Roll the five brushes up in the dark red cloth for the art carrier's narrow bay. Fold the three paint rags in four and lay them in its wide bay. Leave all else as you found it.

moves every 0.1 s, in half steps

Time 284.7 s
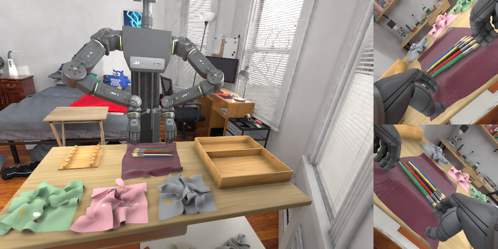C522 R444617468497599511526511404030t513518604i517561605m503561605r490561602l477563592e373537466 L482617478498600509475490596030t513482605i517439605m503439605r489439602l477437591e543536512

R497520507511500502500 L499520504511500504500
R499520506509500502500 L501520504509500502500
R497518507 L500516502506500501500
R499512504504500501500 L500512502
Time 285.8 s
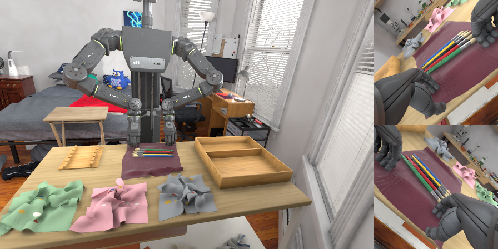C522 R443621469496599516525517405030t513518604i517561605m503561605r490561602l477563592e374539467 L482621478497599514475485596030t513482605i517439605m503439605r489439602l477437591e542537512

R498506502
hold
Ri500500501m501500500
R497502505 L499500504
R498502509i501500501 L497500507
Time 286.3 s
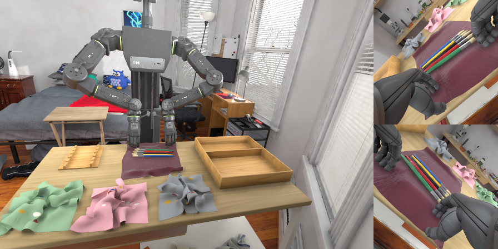C522 R443621469496599516525516405030t513518604i517560605m504560605r490561602l477563592e374539467 L482621479497599514475485596030t513482605i517439605m503439605r489439602l477437591e542537512

R496502513 L496500513
R495502517 L495498517
R493502520 L494498521
R493500520 L494498523
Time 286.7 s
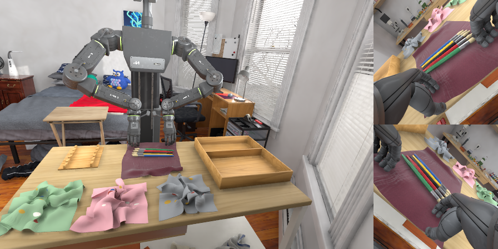C522 R443621471496599516525517405030t513518604i518561606m504560605r490561602l477563592e374539467 L482621481497599514475485596030t513482605i517439605m503439605r489439602l477437591e542538513

R495500519 L494498523
R495500519 L494500521
R495500519i499500500 L494500521
R495500519 L494500521
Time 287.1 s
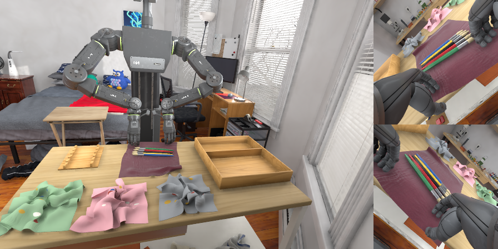C522 R442621473496599516525517405030t513518604i518561606m504560605r490561602l477563592e373540468 L481621484497599514475485596030t513482605i517439605m503439605r489439602l477437591e542539514

R495500519 L494498521
R495500517 L494500521
R495500515 L493500520
R496500513i500499499 L495502515
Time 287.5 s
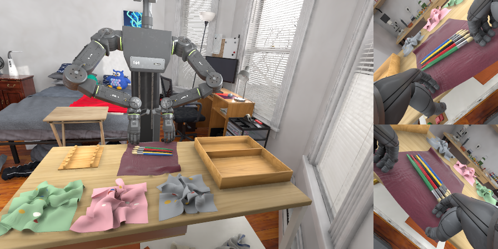C522 R442621476496599516525517405030t513518604i517561606m504560605r490561602l477563592e373541469 L480621487497599514475485596030t513482605i517439605m503439605r489439602l477437591e542540516

hold
hold
hold
hold
L502492498
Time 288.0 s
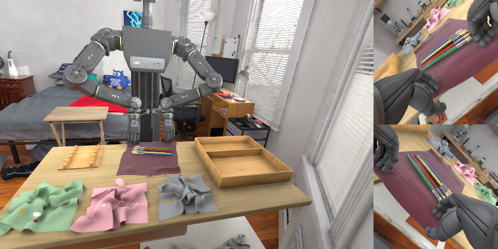C522 R441621477496599516525517405030t513518604i517560605m504560605r490561602l477563592e372541469 L479621488497599514475485596030t513482605i517439605m503439605r489439602l477437591e542540516

L505486495500500502500
L509486484
L512492475
L513498471
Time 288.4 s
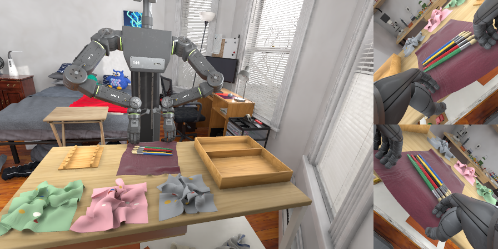C522 R441621477496599516525517405030t513518604i517560605m504560605r490561602l477563592e372541469 L481619485496599514475485596030t513482605i517439605m503439605r489439602l477437591e543539516

L511502472
L509506480
L504510489
L501508496
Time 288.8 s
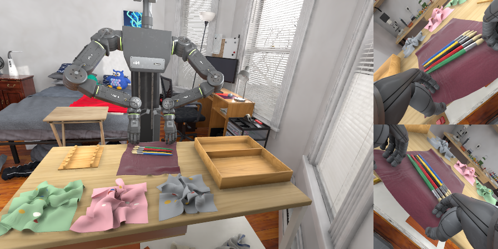C522 R441621477496599516525517405030t513518604i517560605m504560605r490561602l477563592e372541469 L482621482496599515475485596030t513482605i517439605m503439605r489439602l477437591e543538515

hold
hold
hold
L500500502
L500502502
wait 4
L500502502
hold
L499502504
L498502509
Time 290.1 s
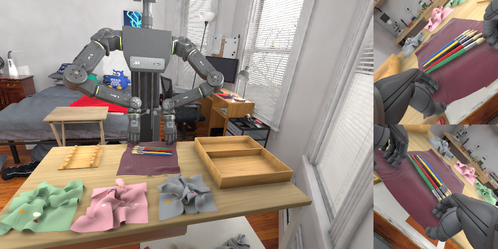C522 R441621477496599516525517405030t513518604i517560605m504560605r490561602l477563592e372541469 L482621482496599514475485596029t513482605i518440605m503439605r489439602l477437591e543538515

L495502515i500499501
L494502521
L495502525
L493504528
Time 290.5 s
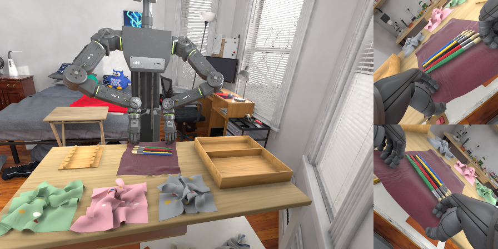C522 R441621477496599516525517405030t513518604i517560605m504560605r490561602l477563592e372541469 L482621484496599514475486596030t513482605i517438606m503439605r489439602l477437591e543539516

L495504527
L495504525
L496504521
Li501502499
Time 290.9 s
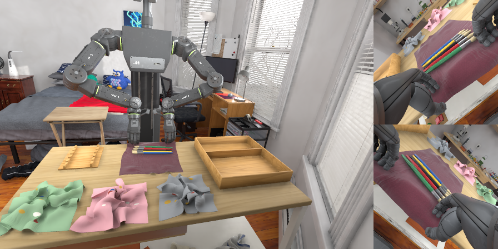C522 R441621477496599516525517405030t513518604i517560605m504560605r490561602l477563592e372541469 L481621487496599514475486596030t513482605i517438606m503439605r489439602l477437591e543540518

hold
hold
L499502504i500501500
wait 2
Re495506507
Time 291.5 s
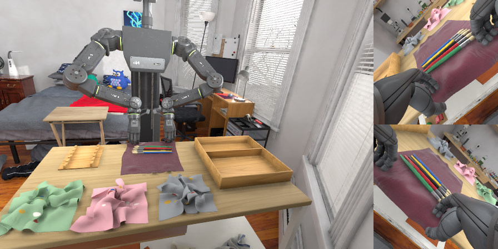C522 R441621477496599516525517405030t513518604i517560605m504560605r490561602l477563592e372541469 L481621488496599514475485596030t513482605i518440605m503439605r489439602l477437591e543540518

Re476528533 Li499500500
R501500504e459552563
R499500504e451568588
Re454572602
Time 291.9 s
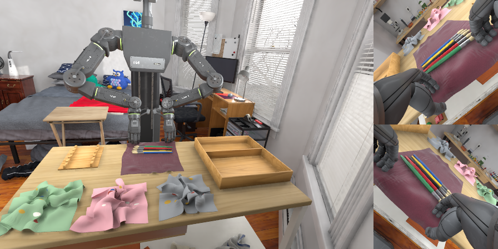C522 R442621477496598517526517405030t513518604i517560605m504560605r490561602l477563592e368548477 L481621488496599514475485596030t513482605i517440605m503439605r489439602l477437591e543540518

Re463570609
Re473568615
R498500500e486564621 Li500500501
Re497560627
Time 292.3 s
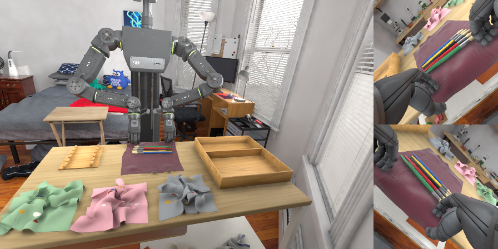C522 R442621477496598517526518405030t513518604i517560605m504560605r490561602l477563592e363559495 L481621488496599514475485596030t513482605i517440605m503439605r489439602l477437591e543540518

Re510554632
Re523548636
Re539542641
Re555536642
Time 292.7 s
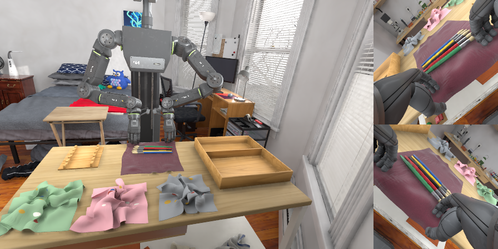C522 R441621477496598517526518405030t513518604i517560605m504560605r490561602l477563592e365567516 L481621488496599514475485596029t513482605i517440606m503439605r489439602l477437591e543540518

R500500502e571528643
R499498504496500499500t500498500i500502500m500502500r500502500l500502500e571516629 L499500504500500498500t500502500i500497500m500498500r500498500l500498501
R498494509487500498500e538504593 L498494509495500497500
R495492515479502496500e504494564 L496490511487500494500i501496500
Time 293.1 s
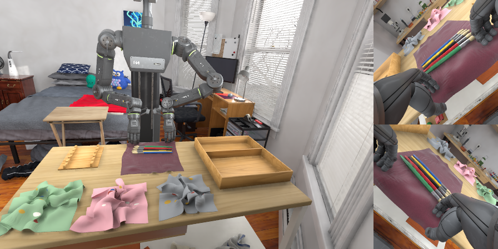C522 R441621477496599516526516405032t513517604i517562605m504562605r490563602l477564592e375571537 L481621488496599513475486596032t513483605i517438606m503438605r489438602l476435592e543541518

R495492519470502493500 L493488516479500494500e497524525
R494494521466502490500 L485492517470500493500i500500499e495558580
R494498523461500489500 L488496521464500492500e490586642
R496500521459500489500 L496500523461498489500e485582647
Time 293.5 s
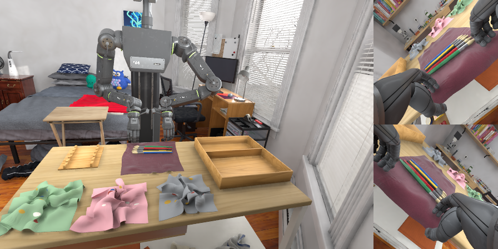C522 R440620479501600498525498403033t512516604i517562605m504562605r490563602l477565592e371568545 L478619490499600499475500597034t512484605i518437605m503437605r489437603l476435592e542548528

R497502519459500489500 L506504521459498487500e480560624
R499504514459500489500 L505506517457498488500e477540586
R498506511459500489500 L500508512457500488500i500500501e476532566
R498510509461500489500 L498508509459500489500e473528554
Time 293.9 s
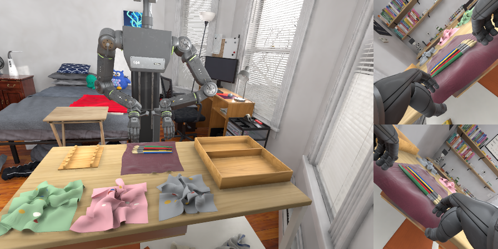C522 R440620481506597475524474406033t512516604i517562605m504562605r490563602l477565592e370565554 L480620492507597477475524594034t512484605i518437605m503437605r489437603l476435592e539557545

R498510509462498491500 L496510509459500489500e470526548
R498512509462498491500 L496512509462500491500e468526545
R498512509462498491500 L496514509462500491500e465524543
R498514509462500491500 L497512507462500491500e465524541
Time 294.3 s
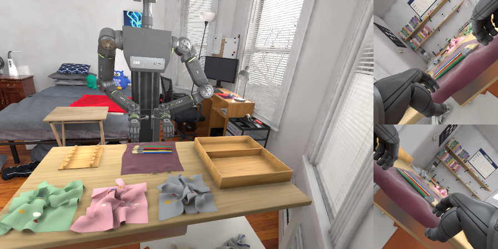C522 R440622482512589455523454414033t512516604i517562605m504562605r490563602l477565592e370564558 L479622493512589456476545586034t512484605i518437606m503437605r489437603l476435592e534561553

R499512506461500489500 L497512505461500489500e461522542
R499510504461500489500 L499510504461500489500e459522542
R500508502461500489500 L498510502461500489500e455522541
R500508500461500489500 L498510502461502489500e450522540
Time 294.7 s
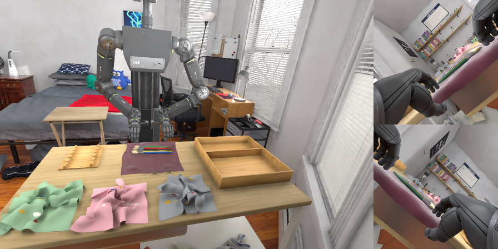C522 R440624482516576437519435426033t512516604i517562605m504562605r490563602l477565592e369566552 L479623493517576438480564574034t512484605i518437606m503437605r489437603l476435592e527564559

R502510500461500489500 L498510500462502491500e444522539
R502508498461498489500e528516466 L500508500462500491500e440520538
R501508496466498490500 L500508498464500490500e437518534
R501506494468500492500 L501506496468500492500e436516530
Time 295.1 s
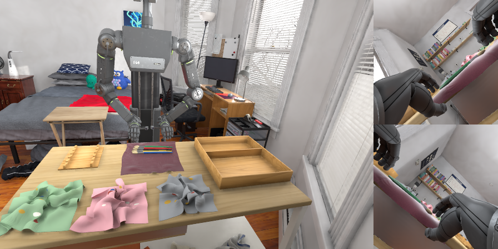C522 R440624481521559422515420443033t512516604i517562605m504562605r490563602l477565592e373568547 L480624492521560423484580558034t512484605i518437606m503437605r489437603l476435592e518568565

R501504494470500491500 L501506494470500491500e436516526
R503502493472500493500 L501504494472500493500e433514523
R502502491477500494500 L501504494476500492500e438512516
R502502491481500495500 L501502496483500495500e447508512
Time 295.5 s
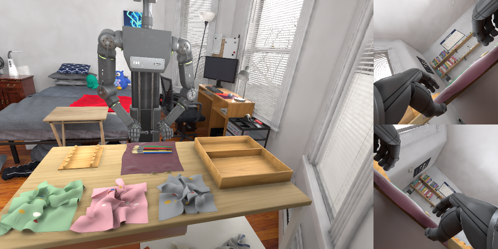C522 R440625480523545414511411457033t512516604i517562605m504562605r490563602l477565592e379571542 L480624491523546414488589544034t512484605i518437606m503437605r489437603l476435592e507570569

L502502498489500496500
hold
hold
hold
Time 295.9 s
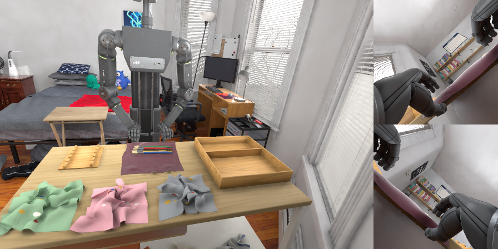C522 R441625479524540412510409461033t512516604i517562605m504562605r490563602l477565592e382571540 L480624490524541412489591540034t512484605i518437606m503437605r489437602l476435592e503571570

hold
hold
hold
R500500500 L500500498
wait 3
R502504498 L500504498
R501508496 L499508496
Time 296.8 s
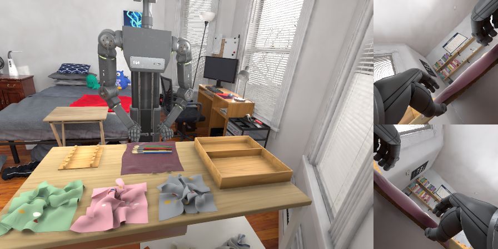C522 R441625479524540412510409461033t512516604i517562605m504562605r490563602l477565592e382571540 L480625490524541412489591540034t512484605i518437606m503437605r489437603l476435592e503571569

R502508491 L501508492e487502496
R502506489 L502504487e487502498
Le490500502
hold
